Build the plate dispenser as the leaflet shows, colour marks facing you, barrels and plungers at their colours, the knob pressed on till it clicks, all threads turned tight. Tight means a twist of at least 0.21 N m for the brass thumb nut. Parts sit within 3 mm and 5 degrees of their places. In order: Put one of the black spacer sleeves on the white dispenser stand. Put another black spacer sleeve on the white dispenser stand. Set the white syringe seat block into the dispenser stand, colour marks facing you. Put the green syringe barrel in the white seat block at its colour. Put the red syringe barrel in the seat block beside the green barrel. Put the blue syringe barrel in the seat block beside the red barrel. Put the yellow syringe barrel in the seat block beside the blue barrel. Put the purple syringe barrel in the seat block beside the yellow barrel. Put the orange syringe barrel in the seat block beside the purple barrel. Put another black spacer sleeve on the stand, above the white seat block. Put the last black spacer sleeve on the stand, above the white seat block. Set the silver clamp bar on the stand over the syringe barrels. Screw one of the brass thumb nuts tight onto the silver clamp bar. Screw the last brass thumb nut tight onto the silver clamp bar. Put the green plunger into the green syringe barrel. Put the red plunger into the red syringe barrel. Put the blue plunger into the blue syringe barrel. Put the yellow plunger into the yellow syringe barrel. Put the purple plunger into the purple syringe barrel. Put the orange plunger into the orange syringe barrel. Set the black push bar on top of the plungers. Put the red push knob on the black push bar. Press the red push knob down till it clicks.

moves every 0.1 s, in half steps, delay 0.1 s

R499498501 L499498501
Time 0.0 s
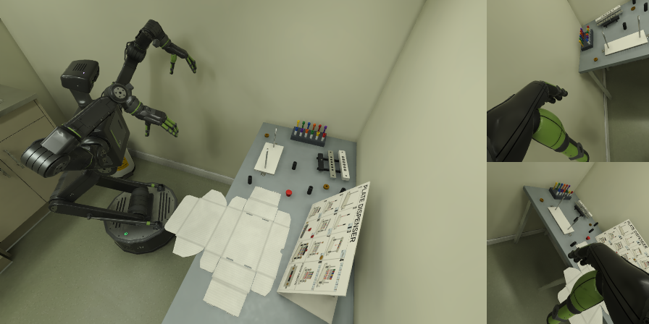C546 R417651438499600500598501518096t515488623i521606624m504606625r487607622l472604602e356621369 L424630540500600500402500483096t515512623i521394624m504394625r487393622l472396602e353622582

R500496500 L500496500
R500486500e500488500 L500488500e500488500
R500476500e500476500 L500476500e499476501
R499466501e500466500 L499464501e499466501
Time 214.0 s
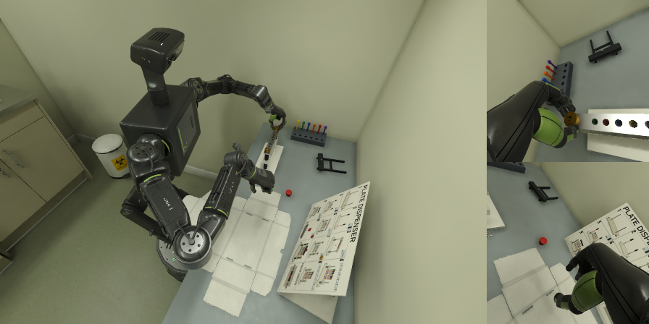C546 R522680387499600500598501519027t515517624i515576625m506543574r490540566l479539559e471639310 L549685493500600498402499483019t515472624i524437625m506438625r490458556l478458551e477653548

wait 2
Lt501491498i499504499m500504499
L499500499t500499500i500499500m500501500
Lt500502500i500498500m500498500
L499500499t500504500i500496500m500496500
Lt500508500i500491500m500489500r500501502l500501501
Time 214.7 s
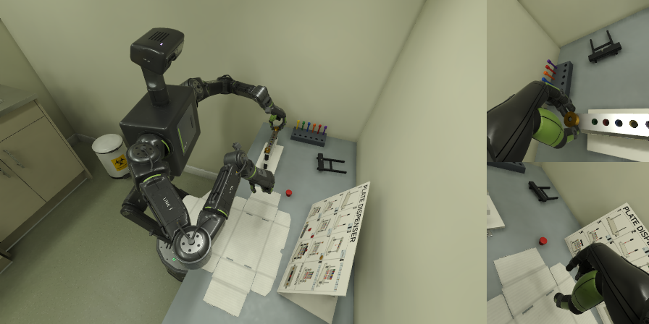C546 R522680387499600500598501519027t515517624i515576625m506543574r490540566l479539559e471639310 L549685493500600498402499483024t515475624i524435625m506436625r490458556l478458551e477653548

Lt500508500m500488500r500503503l501503503
Lt500504500m500493500r500502506l501502505
Lt500500499
L499496499t500498500r500500503l500500502
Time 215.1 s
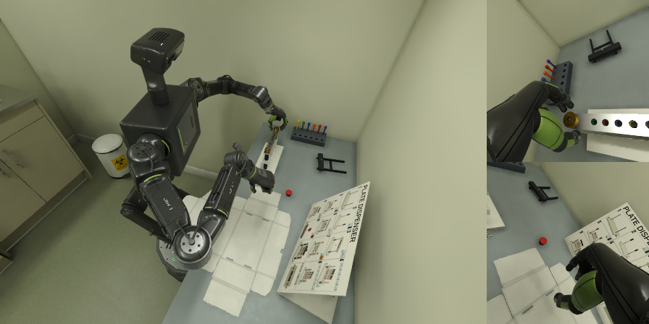C546 R522680387499600500598501519027t515517624i515576625m506543574r490540566l479539559e471639310 L549685493500600498402499483039t515481624i524427625m506426625r490460561l479461555e477653548

L501496499t500499500r500500502l500500502
L504496501r500500502
L507496501501500499500
L509496508503500497500r500500502l500500502
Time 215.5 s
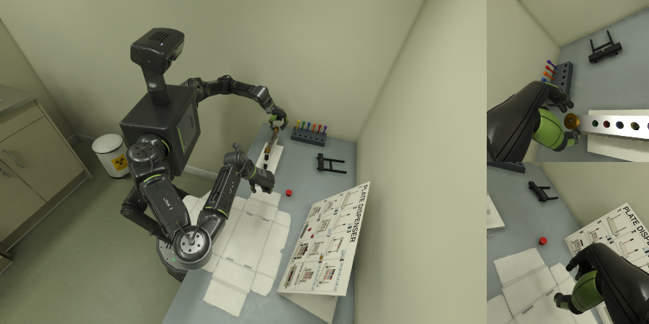C546 R522680387499600500598501519027t515517624i515576625m506543574r490540566l479539559e471639310 L550685493500600499402500483039t515481624i524427625m506427625r490460564l478461557e478654548

L510498522r500500502
L517498526t500498500
L528498520500500500500t499495500r500500501l501500501
L536498502
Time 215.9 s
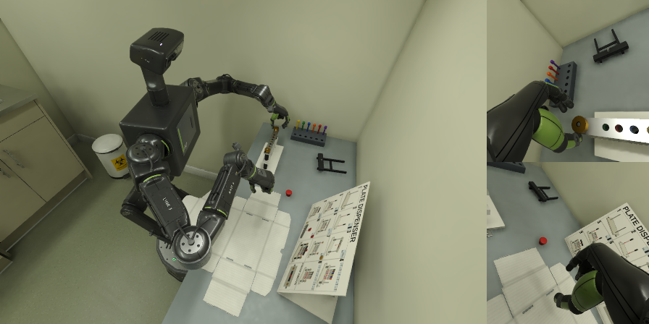C546 R521680387500600500598500519027t515517624i515576625m506543574r490540566l479539559e471639310 L554685498500600500402500483043t514486625i524427625m506427625r490460565l478461559e477653548

L535498483t501491499
L522496466t504491499
L499498456t508493500
L477500460t509499500
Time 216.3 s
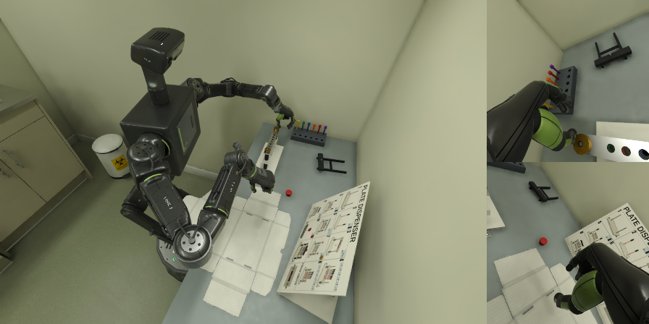C546 R522680387499600500598501519027t515517624i515576625m506543574r490540566l479539559e471639310 L559685492500600499401500483028t513470623i524427625m506427625r490460566l479461559e483657543

L462500474t508504501
L459500495t505508502
L463500517t501510502
L478498531t498510501
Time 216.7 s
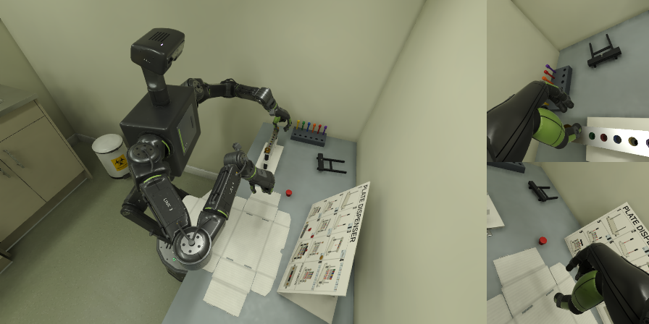C546 R521680386499600500598500519027t515517624i515576625m506543574r490540566l479539559e471639309 L552685491501600499401501483034t522476624i524427625m506427625r490460566l479461559e479656546

L498498536t495507501
L516500533t493504500
L531500522t492499500
L537498504t493494499
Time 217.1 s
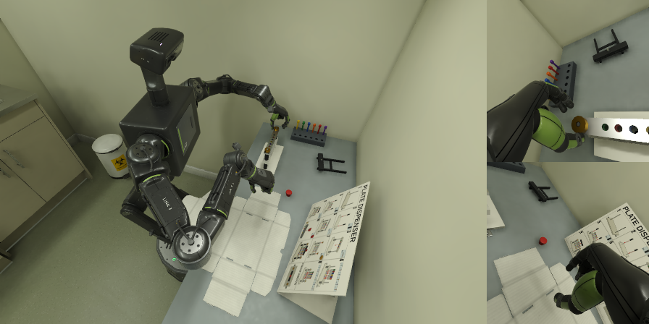C546 R521680387500600500598500519027t515517624i515576625m506543574r490540566l479539559e471639310 L555685498500600499402500483047t513489625i524427625m506427625r490460566l479461559e477653548

L535498483t497491499
L520496466t501489499
L499496456t507490500
L481498458t511494501
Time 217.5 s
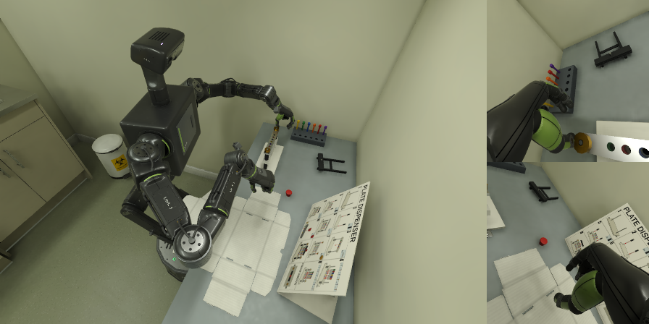C546 R522680387499600500598501519027t515517624i515576625m506543574r490540566l479539559e472639310 L559685493501600500401500483029t507471622i524427625m506427625r490460566l479461559e482657543

L463500469t512502502
L457502491t510509503
L460502515t505513503
L475500531t500514502
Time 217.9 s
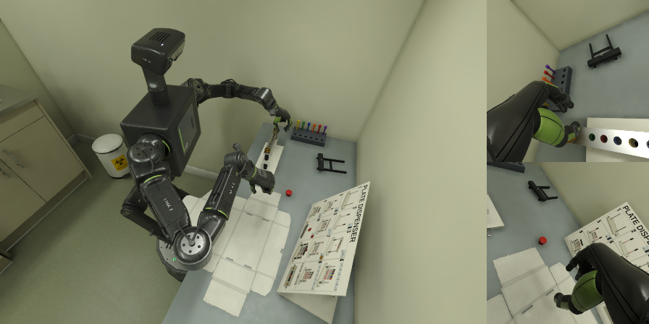C546 R521680386500600500598500519027t515517624i515576625m506543574r490540566l479539559e471639309 L551685492501600499401500483033t523475624i524427625m506427625r490460566l479461559e480656545

L495500538t496512501
L515500535t494507500
L531500522t493501500
L537498504t493496499
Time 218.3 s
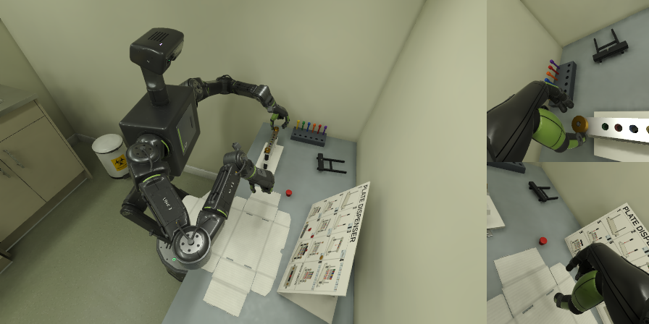C546 R521680387500600500598500519027t515517624i515576625m506543574r490540566l479539559e471639310 L554685498500600499402500483049t518491625i524427625m506427625r490460566l479461559e477654548

L535498483t495491499e530516476
L522498466t500487499e531514474
L502496456t506487500
L481498458t512489501
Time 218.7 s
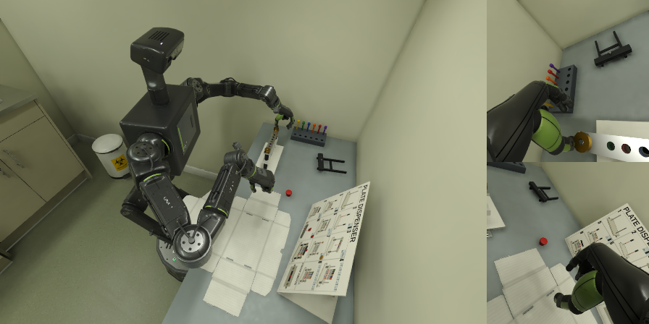C546 R522680387499600500598501519027t515517624i515576625m506543574r490540566l479539559e472639310 L559685495500600500401500483036t502478622i524427625m506427625r490460566l479461559e482656544

L464498465t514496501
L455500487t513507503
L458502511t510514503
L473502530t503518504
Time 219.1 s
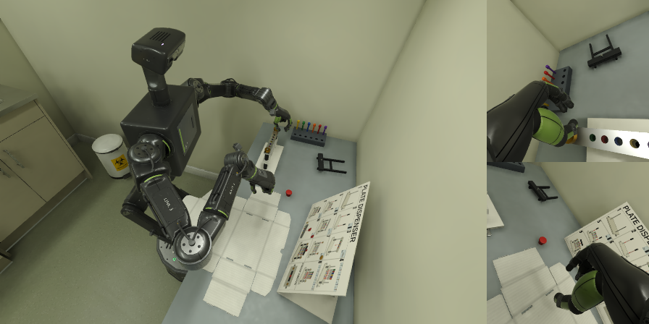C546 R522680386499600500598501518027t515517624i515576625m506543574r490540566l479539559e471639309 L552685491501600499401501483025t523468622i524427625m506427625r490460566l479461559e480655546

L494502540t498517503
L515502537t496512501
L531500525t495505500
L537498504t493498500
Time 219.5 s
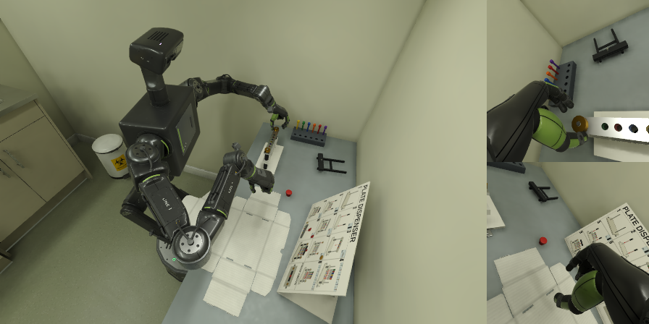C546 R521680387500600500598500519027t515517624i515576625m506543574r490540566l479539559e471639310 L555685498500600499401500483053t520495625i524427625m506427625r490460566l479461559e477653548

L535498483t493490500
L533498478t495483500
L535498485t503478500
L521498476t510478500
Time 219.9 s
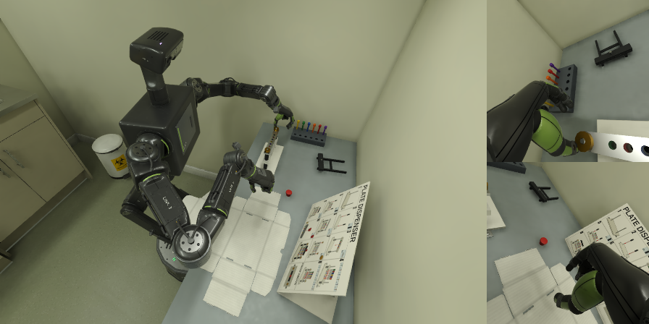C546 R522680387499600500598501519027t515517624i515576625m506543574r490540566l479539559e472639310 L561686496500600499401500483039t511481624i524427625m506427625r490460566l479461559e482656544

L495498452t509487499
L466494448t503499500
L443496468t501504500
L438498500
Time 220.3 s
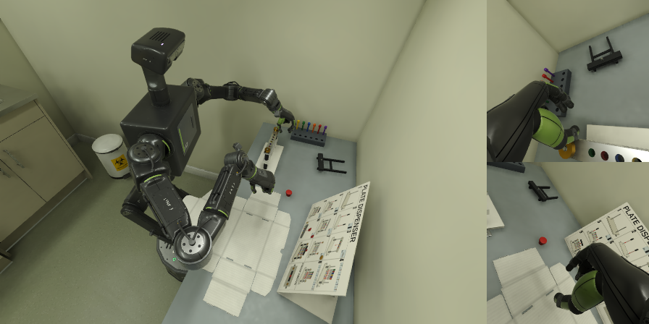C546 R522680386499600500598501519027t515517624i515576625m506543574r490540566l479539559e471639309 L554685487501600499401501483035t515477624i524427625m506427625r490460566l479461559e484659541

L449496532
L466496537
L485498519
hold
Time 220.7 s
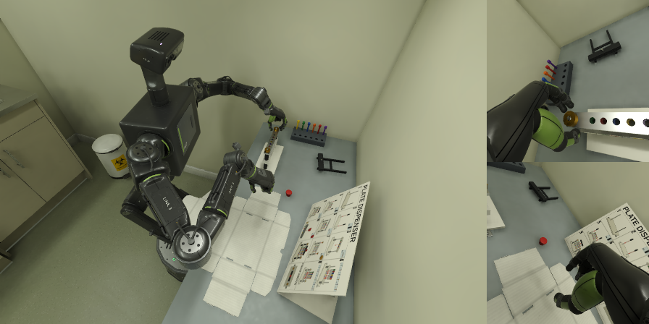C546 R521680387500600500598500519027t515517624i515576625m506543574r490540566l479539559e471639309 L548685493501600499402501483037t515479624i524427625m506427625r490460566l479461559e476654548

hold
hold
L508498500
L517500505
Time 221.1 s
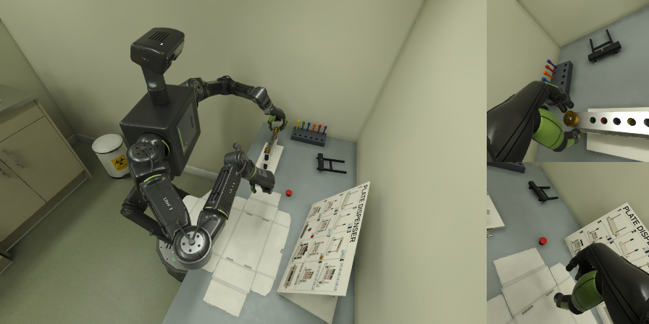C546 R521680387499600500598501519027t515517624i515576625m506543574r490540566l479539559e471639310 L550685493500600499401500483037t515479624i524427625m506427625r490460566l479461559e477654548

L518500516
L516498528
L524498527t498497500
L533500517t498494500
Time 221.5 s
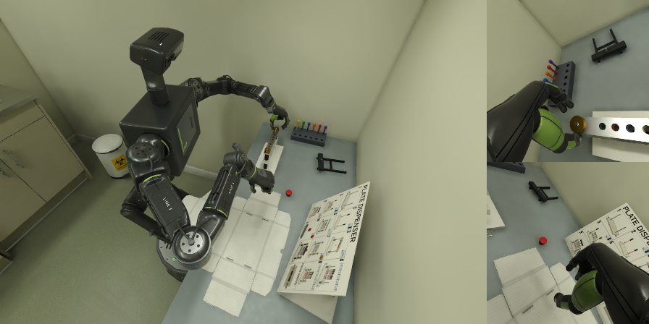C546 R521680387500600500598500519027t515517624i515576625m506543574r490540566l479539559e471639310 L554686498500600499402500483043t513486624i524427625m506427625r490460566l479461559e476654548

L535498494500500500500t500492500
L528498474t503491500
L514498461t505492500
L491498457t508496500
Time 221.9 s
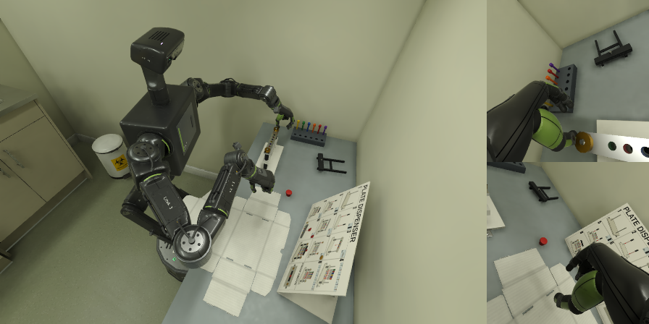C546 R522680387499600500598501519027t515517624i515576625m506543574r490540566l479539559e472639310 L559686494500600499401500483031t511473623i524427625m506427625r490460566l479461559e482657543

L471498466t508501501
L461498484t506506501
L461500505t503508501
L467500522t499510501
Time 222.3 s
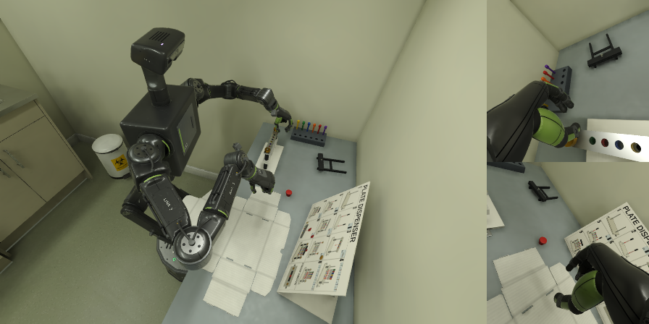C546 R521680386499600500598501519027t515517624i515576625m506543574r490540566l479539559e471639309 L553686491500600499401500483033t522475624i524427625m506427625r490460566l479461559e481657544

L483500533t496509501
L501498538t493507501
L519498533t491503500
L530498524t491496500
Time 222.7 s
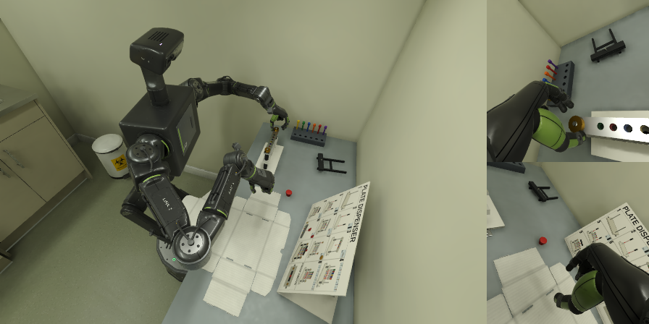C546 R521680387500600500598500519027t515517624i515576625m506543574r490540566l479539559e471639309 L553686497500600500401499483046t517488625i524427625m506427625r490460566l479461559e476654548

L524496521t494493499e503490503
L508496521t498492499
L476496508t500495499
L451498486t502497500
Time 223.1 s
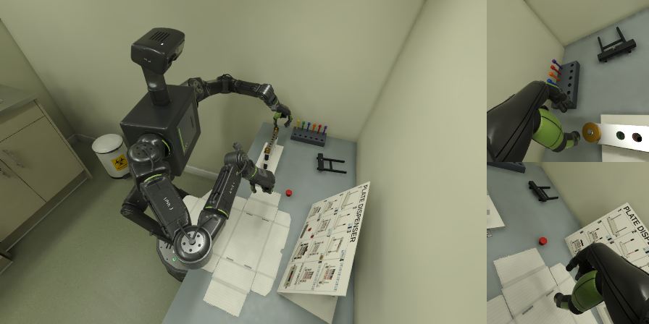C546 R522680387499600500598501519027t515517624i515576625m506543574r490540566l479539559e472639310 L553686501500600499401500483038t512480624i524427625m506427625r490460566l479461559e475651550

L456496463t503499500
L475496450
L491496465
L498498487
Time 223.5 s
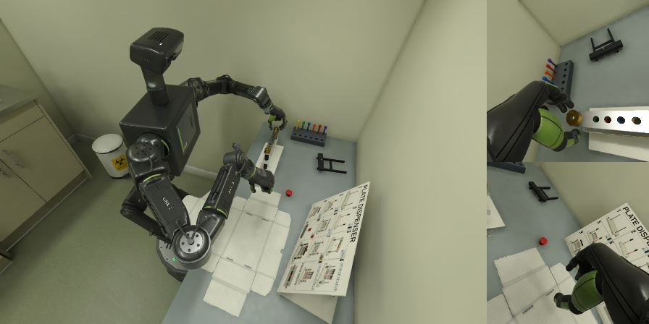C546 R522680387499600500598501519027t515517624i515576625m506543574r490540566l479539559e471639310 L548686493500600499401500483037t515480624i524427625m506427625r490460566l479461559e477654548

hold
hold
hold
hold
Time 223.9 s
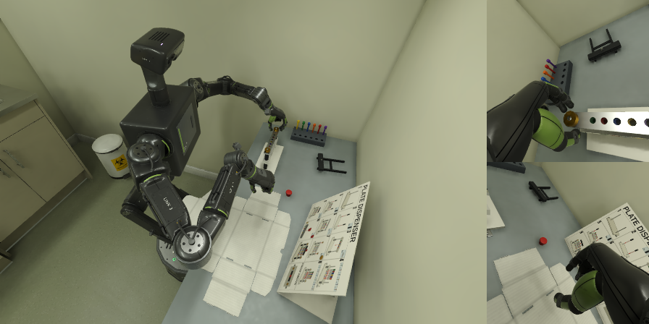C546 R521680387499600500598501519027t515517624i515576625m506543574r490540566l479539559e471639310 L548686493500600499401500483037t515480624i524427625m506427625r490460566l479461559e477654548

Lt500498500i500501500m500501500
L497496500t501492499i499504500m500504499r500499499l500500499
Lt500496500i500504500m500505500r500500501l500500501
Lt500497500i500504500
Lt499498501i500504500m500504501l500500501
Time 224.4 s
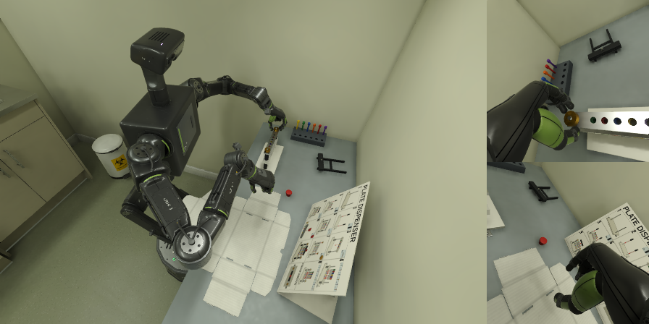C546 R522680387499600500598501519027t515517624i515576625m506543574r490540566l479539559e471639310 L548685493500600499401500483029t516475624i524431625m506430625r491460566l479461559e476654548

Li500504500m500504500
Lt500497500i500504500m500505500
Lt500495500i500504500m500505500
Lt500495500i500500501m500505500
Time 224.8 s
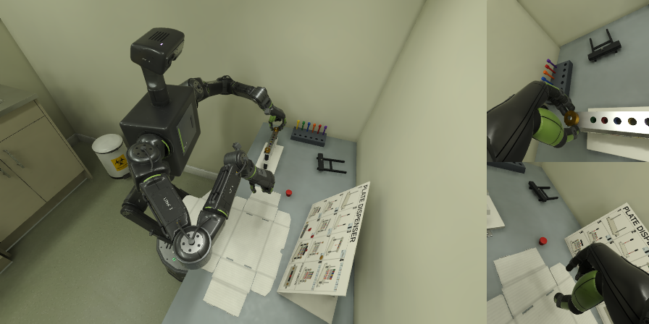C546 R522680387499600500598501519027t515517624i515576625m506543574r490540566l479539559e471639310 L548685493500600499401500483022t515472625i524435626m506436626r491460567l479461560e476654548

Lt501492498i499503499m500503498r500500499l500500499
Lt502483494i499508497m500507496r500500497l500500497
Lt502483494l501500497
Lr500500497
Li499509498m499508497r500500497l501499497
hold
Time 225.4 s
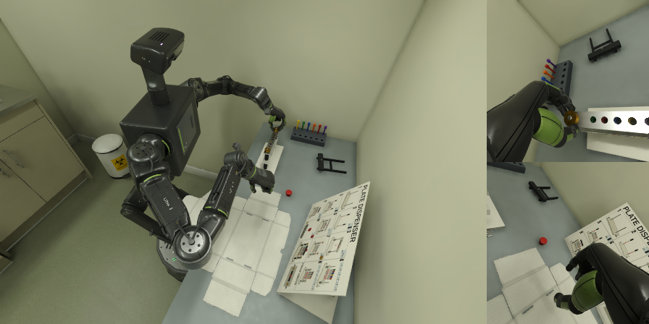C546 R522680387499600500598501519027t515517624i515576625m506543574r490540566l479539559e471639310 L548686493500600499401500483019t515471624i524436625m507436625r491460563l479461557e476654548

L499496499500502500500r500500497
L499496499500516500500t502484495r499500497l500500498
L499496499499530499500
L497496497499536499500r500499497l500500498
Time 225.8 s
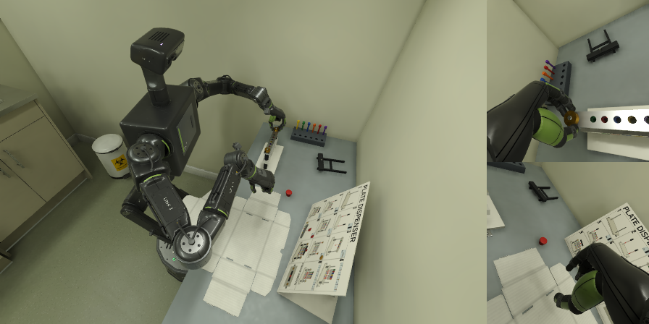C546 R522680387499600500598501519027t515517624i515576625m506543574r490540566l479539559e471639310 L548686493500600499400500491019t515471624i524436625m506437625r490460560l479460554e474651550

L497496497500538500500
L497498497500538500500t499482495i498510497r500499498l500499498
L497496497500538500500t499480494i498511496m500507497r499499499
L497496497500538500500t499478493i498512496m500508497r499499499
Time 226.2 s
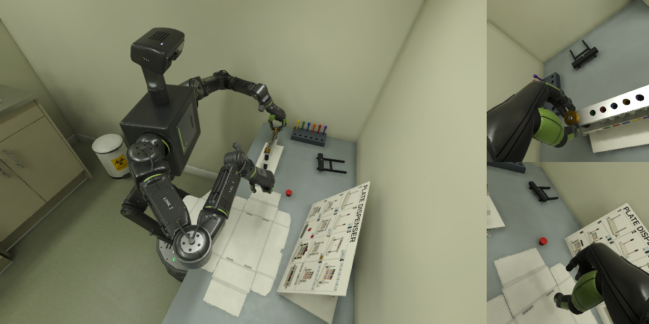C546 R522680387499600500598501519027t515517624i515576625m506543574r490540566l479539559e471639310 L548686493500600500403500523018t517470624i523435626m505438624r490459557l479459552e470646553

L497498497500538500500t499477492i499513496m500509497l500499499
L497498497499538499500t498477492r500498499
L497496497499538499500
L497496497500538500500
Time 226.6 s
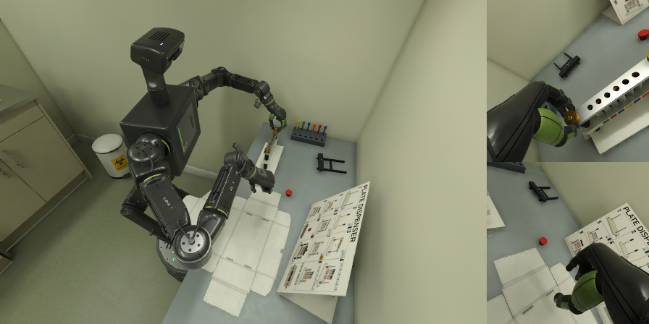C546 R522680387499600500598501519027t515517624i515576625m506543574r490540566l479539559e471639309 L548686493500600499411501546018t517470624i524435625m505438625r490458556l478458551e469644554

L498498496500538500500
L498498496500538500500
L497496497500538500500
L496498496500538500500t497478492
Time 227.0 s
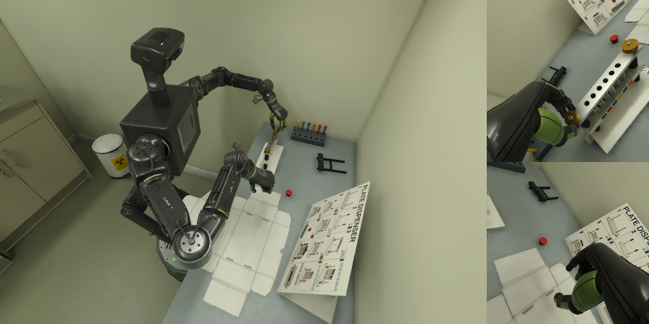C546 R522680387499600500598501519027t515517624i515576625m506543574r490540566l479539559e471639309 L549685494500600499430501572018t517470624i524435626m505439625r490457556l478458551e470645554

L496498496501538499500
L496496496501540499500
L497496497501536501500t495478492m501507497
L497498497501524501500
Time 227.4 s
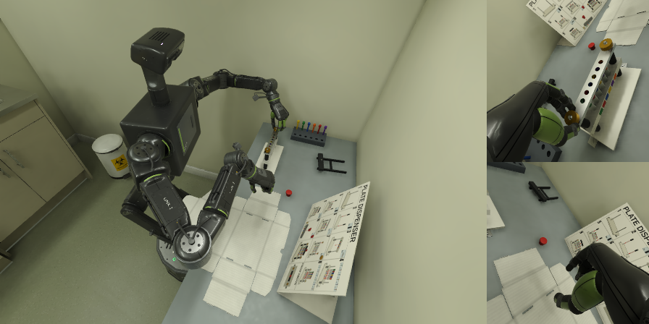C546 R522680387499600500598501519027t515517624i515576625m506543574r490540566l479539559e471639309 L549686494501600499452501588017t518469624i525435626m505439625r490457556l478458551e474649551

hold
hold
hold
L494496495500514500500t493478492i497514495m501506497
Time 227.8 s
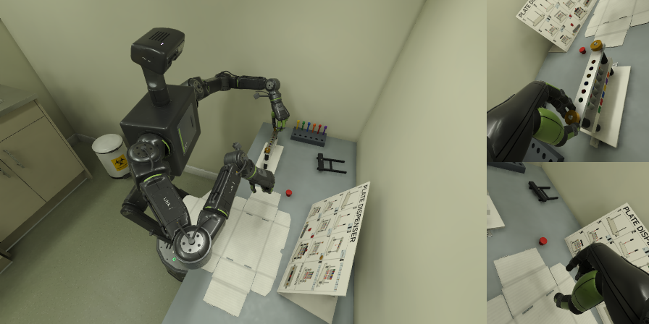C546 R522680387499600500598501519027t515517624i515576625m506543574r490540566l479539559e471639309 L549686494501600499456501590017t518470624i525435626m505439625r490457556l478458551e475649551

L493496493501528501500
L493496493501534501500
L491496495500534500500
L491496495500522500500
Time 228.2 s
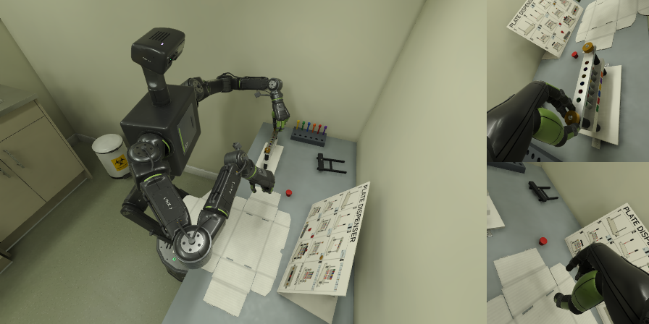C546 R522680387499600500598501519027t515517624i515576625m506543574r490540566l479539559e471639309 L549686493501600499473501596017t518470624i524436625m506439625r490457556l478458551e479652548

Lt492478492
hold
hold
L491496495502514504500
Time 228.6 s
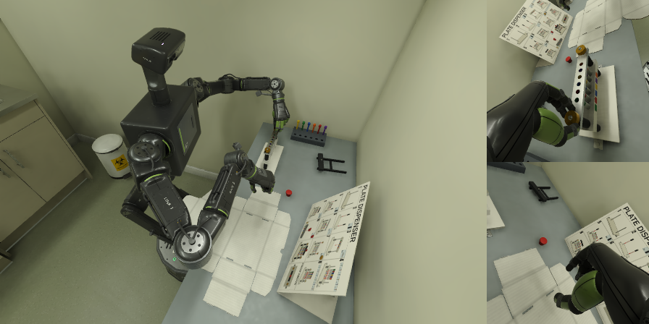C546 R522680387499600500598501519027t515517624i515576625m506543574r490540566l479539559e471639309 L549686493501600499479501598017t517470624i524436625m505439625r490457556l478458551e479652547

L490496496502526504500
L490496496500528503500
L490496496501526501500
L488496495501518501500
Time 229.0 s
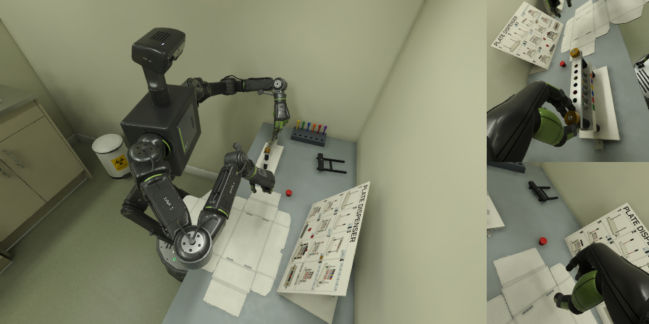C546 R522680387499600500598501519027t515517624i515576625m506543574r490540566l479539559e471639309 L549686493500600499496501600018t516470624i524436625m505439625r490457556l478458551e483653544

Lt492477491i498512496
L490496496
L490496496501504501500
hold
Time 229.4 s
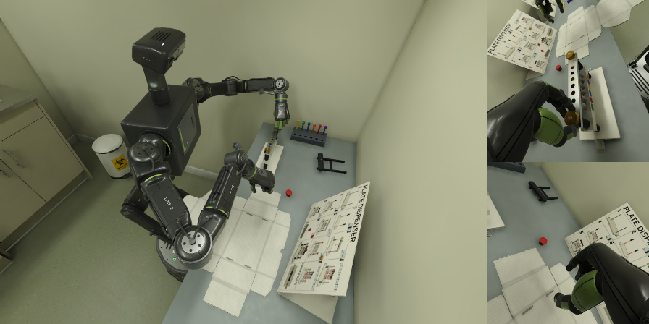C546 R522680387499600500598501519027t515517624i515576625m506543574r490540566l479539559e471639309 L549686493500600499499501600018t516470624i524436625m505438625r490457556l478458551e484654544

L490496496501506501500
L490496496501512501500
L490496496501520501500
L490496496503524503500
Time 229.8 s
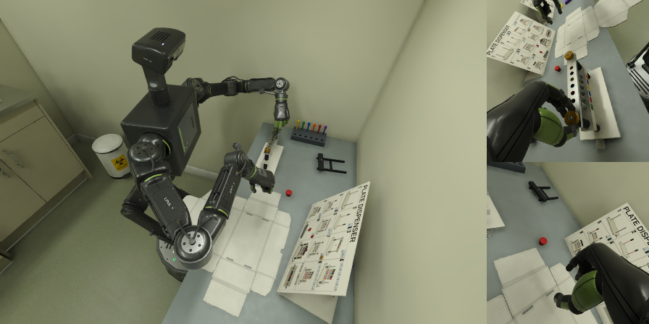C546 R522680387499600500598501519027t515517624i515576625m506543574r490540566l479539559e471639309 L549685493501600499504501600018t515470624i524436625m505438625r490457556l478458551e485654543

L488496495503524503500
hold
hold
L489496498
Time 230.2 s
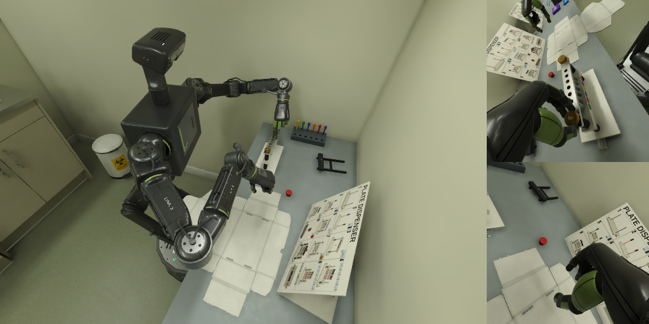C546 R522680387499600500598501519027t515517624i515576625m506543574r490540566l479539559e471639309 L549686493500600500515500599018t515471624i524436625m505439625r490457556l478458551e487654541

hold
L489496498500506503500
L489496498500514503500
L489496498501520501500
L487496496501524501500
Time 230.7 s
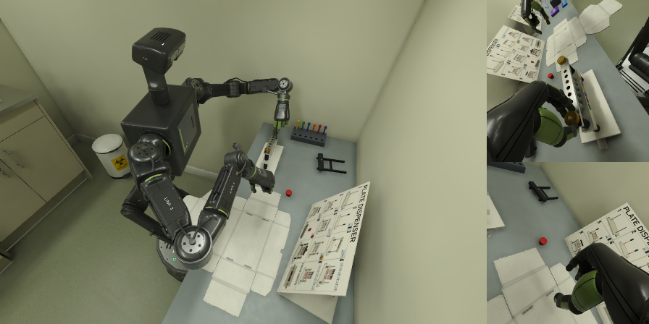C546 R522680387499600500598501519027t515517624i515576625m506543574r490540566l479539559e471639309 L549686493500600499520501598018t516471624i524436625m505439625r490457556l478458551e489655540

L489496498501524501500
Lt494477491i499508497
L497496497501506501500
hold
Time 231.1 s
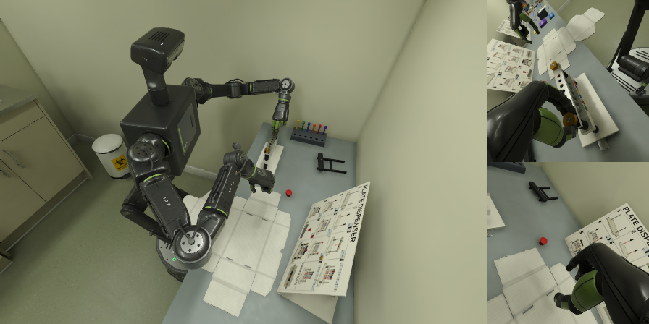C546 R521680387499600500598501519027t515517624i515576625m506543574r490540566l479539559e471639309 L548685493500600499531501595018t513471624i523439624m506436625r490457556l478458551e491655538

L496496496
Lt496482494i499506498m500507497
Lt498494498i500502499m500502499
Lt500501500i500499500m500499500
Lt500503500i500496500m500497500
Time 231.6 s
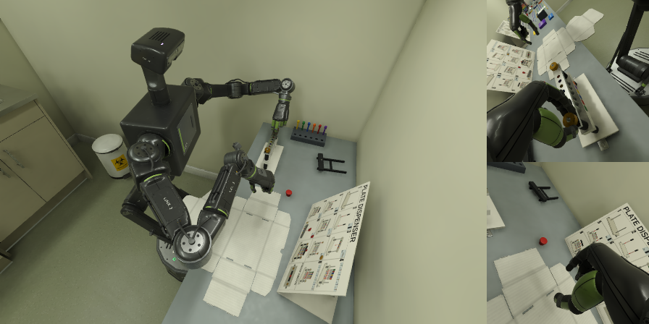C546 R522680387499600500598501519027t515517624i515576625m506543574r490540566l479539559e471639309 L547685493500600499531501595020t514473624i523439624m506436625r490457556l478458551e491655538

Lt499504500i500494500m500495500
L499496499t500506500i500492501m500492500r500502504l500502504
Li500493501r500501504l500501503
Lt501503500r500502507l501502506
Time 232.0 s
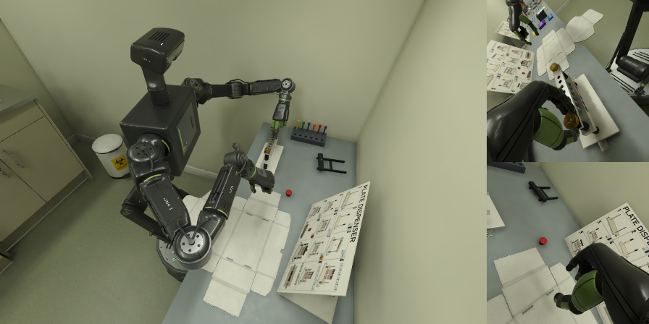C546 R522680387499600500598501519027t515517624i515576625m506543574r490540566l479539559e471639309 L548685493500600499532501595034t514479624i523431625m506429625r490459559l478460553e491655538

Lt501500500m500499500
Li500499500r500500504l500500503
L497496500r500500502l500500502
L497482500r500500502l500500502
